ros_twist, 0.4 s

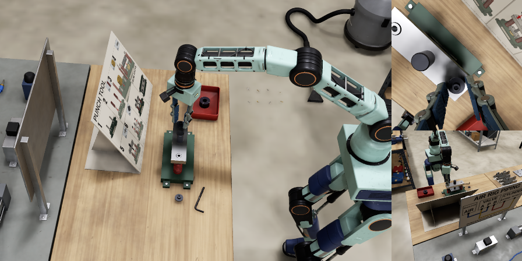R 677 -70 1044, 0 1 -100, 84 -54 0, 32. Base. Camera 739 1086 2410, -6 -63 -77, -100 0 8

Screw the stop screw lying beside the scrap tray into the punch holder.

twist: {linear: {x: 0.000, y: 0.000, z: 0.005}, angular: {x: -0.02, y: -0.02, z: 2.00}}
gripper: {position: 0.032}
cmd_vel: {linear: {x: 0.000, y: 0.000}, angular: {z: 0.000}}
